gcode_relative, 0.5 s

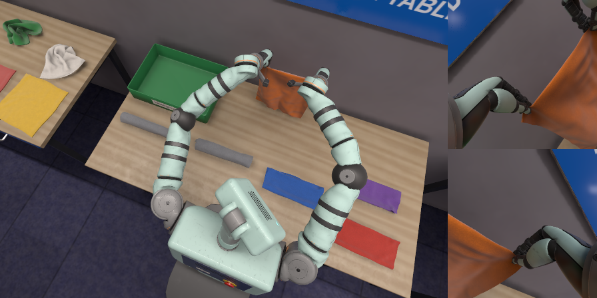R 749 -106 312, 32 -9 -94, 91 -25 33, 0, tips 13 31 105, 18 41 105, 4 41 105. L 749 104 312, 33 -7 -94, -92 20 -34, 0, tips 10 -34 106, 18 -40 105, 2 -41 106. Base. Camera 83 13 1122, 32 13 -94, 38 -93 0

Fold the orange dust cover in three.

T1 G91 G1 X-46.8 Y-0.4 Z-26.7 A1.0 B4.5 C0.4 S0.5
T2 G91 G1 X-47.4 Y-0.2 Z-25.2 A1.1 B5.1 C-0.2 S0.5
